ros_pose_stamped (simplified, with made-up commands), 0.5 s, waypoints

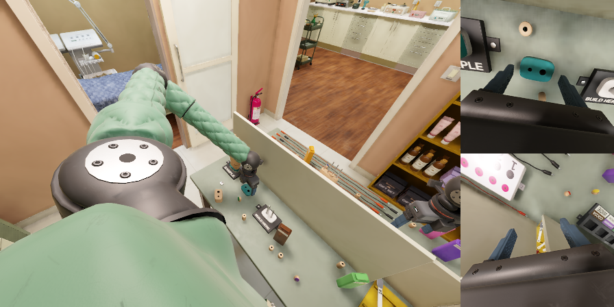R 716 -95 1082, 0 0 -100, 71 -71 0, 84. L 505 444 858, 0 0 -100, -10 -100 0, 86. Base. Head 53 46. Camera 112 68 1676, 41 55 -72, 80 -60 0
right_pose: {position: {x: 0.7156, y: -0.0946, z: 1.0825}, orientation: {x: -0.924, y: -0.382, z: 0.002, w: 0.001}}
right_gripper: {position: 0.0841}
left_pose: {position: {x: 0.5050, y: 0.4442, z: 0.8577}, orientation: {x: -0.999, y: 0.048, z: -0.002, w: 0.000}}
left_gripper: {position: 0.0863}
base: {forward: 0.0000, left: 0.0000, turn_left: 0.000}
head: {pan: 0.924, tilt: 0.804}

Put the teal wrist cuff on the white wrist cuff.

right_pose: {position: {x: 0.7166, y: -0.0945, z: 1.0818}, orientation: {x: -0.926, y: -0.377, z: 0.002, w: 0.001}}
left_pose: {position: {x: 0.5050, y: 0.4453, z: 0.8353}, orientation: {x: -0.999, y: 0.043, z: -0.002, w: 0.001}}
head: {pan: 0.923, tilt: 0.802}
